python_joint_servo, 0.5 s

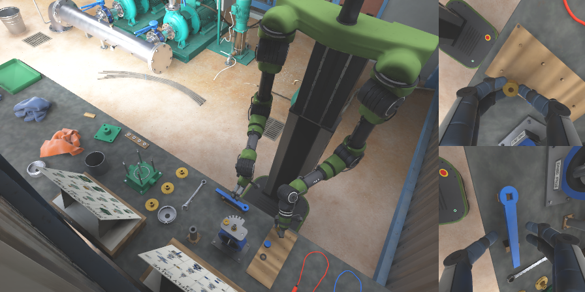R joints -22 -11 99 6 -103 20, 386 -108 888, 40 2 -92, 92 3 40, 45, tips 0 -32 146, 12 31 146, -12 31 146. L joints -22 -12 96 -37 -63 -113, 411 152 874, 0 0 -100, 83 56 0, 16, tips 0 17 144, 12 -16 146, -12 -15 146. Torso joints 805. Base. Camera 1039 209 2207, -51 -35 -79, -61 79 3
right.servo_j([-0.376, -0.199, 1.732, 0.100, -1.806, 0.350])
right.gripper.move(0.045)
right.move_thumb(0.000, -0.032, 0.146)
right.move_index(0.012, 0.031, 0.146)
right.move_middle(-0.012, 0.031, 0.146)
left.servo_j([-0.381, -0.218, 1.678, -0.637, -1.108, -1.977])
left.gripper.move(0.016)
left.move_thumb(0.000, 0.017, 0.144)
left.move_index(0.012, -0.016, 0.146)
left.move_middle(-0.012, -0.015, 0.146)
torso.move(0.805)
base.move(0.000, 0.000, 0.000)

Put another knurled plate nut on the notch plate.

right.gripper.move(0.046)
right.move_index(0.012, 0.032, 0.146)
right.move_middle(-0.012, 0.031, 0.147)
left.servo_j([-0.377, -0.051, 1.897, -0.612, -1.489, -2.123])
left.gripper.move(0.001)
left.move_thumb(0.000, -0.001, 0.137)
left.move_index(0.012, 0.000, 0.140)
left.move_middle(-0.012, 0.001, 0.139)
